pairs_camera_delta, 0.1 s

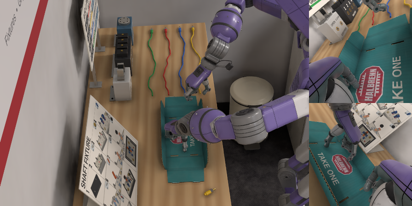R 173 -22 2077, 5 73 68, -86 38 -34, 32, tips 16 15 108, 16 80 109, 6 44 74, -10 40 66. L 89 149 1999, 5 73 68, 56 54 -62, 51, tips 14 -1 124, 13 -90 125, 6 -44 73, -10 -40 65. Base. Camera 1498, -6 -73 -68

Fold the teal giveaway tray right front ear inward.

R: position x=-2 y=+1 z=+1 rotation rx=+0.1 ry=+0.3 rz=-0.1 grip=+2 thumb thumb_x=-1 thumb_y=-3 thumb_z=+4 index index_x=+0 index_y=+3 index_z=+4 middle middle_x=+0 middle_y=-1 middle_z=+0 ring ring_x=+0 ring_y=+0 ring_z=+0 | L: position x=+7 y=+18 z=+11 rotation rx=+0.1 ry=+0.6 rz=-0.3 grip=-2 thumb thumb_x=+1 thumb_y=-2 thumb_z=+1 index index_x=+2 index_y=+0 index_z=+1 middle middle_x=+0 middle_y=+0 middle_z=-1 ring ring_x=+0 ring_y=+0 ring_z=+0 | base forward=+0 left=+0 turn_left=+0.0
